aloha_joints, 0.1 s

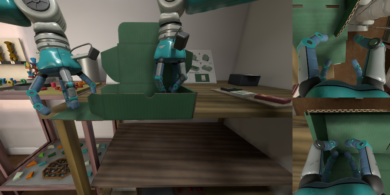R joints 100 36 -80 91 -77 86 -152, 457 -64 63, -1 -1 -100, 69 72 -2, 25, tips 0 -19 123, 20 0 123, 0 19 123, -19 0 123. L joints 87 64 -77 110 -69 78 -73, 402 187 36, -17 -20 -96, -68 -68 27, 76, tips 0 44 123, 46 0 123, 0 -46 123, -47 0 123. Torso joints 388. Base. Head 0 17. Camera 171 0 124, 96 0 -30, 0 -100 0
[1.518, 1.113, -1.343, 1.927, -1.198, 1.367, -1.268, 0.61, 0.000, 0.044, 0.123, 0.046, 0.000, 0.123, 0.000, -0.046, 0.123, -0.047, 0.000, 0.123, 1.753, 0.637, -1.403, 1.582, -1.340, 1.507, -2.657, 0.20, 0.000, -0.019, 0.123, 0.020, 0.000, 0.123, 0.000, 0.019, 0.123, -0.019, 0.000, 0.123, 0.388, 0.000, 0.000, 0.000, -0.001, 0.300]

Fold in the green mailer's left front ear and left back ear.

[1.517, 1.110, -1.344, 1.922, -1.189, 1.373, -1.261, 0.59, 0.000, 0.043, 0.123, 0.044, 0.000, 0.123, 0.000, -0.044, 0.123, -0.045, 0.000, 0.123, 1.701, 0.614, -1.430, 1.577, -1.393, 1.458, -2.660, 0.20, 0.000, -0.020, 0.123, 0.020, 0.000, 0.123, 0.000, 0.020, 0.123, -0.019, 0.000, 0.123, 0.388, 0.000, 0.000, 0.000, -0.002, 0.300]
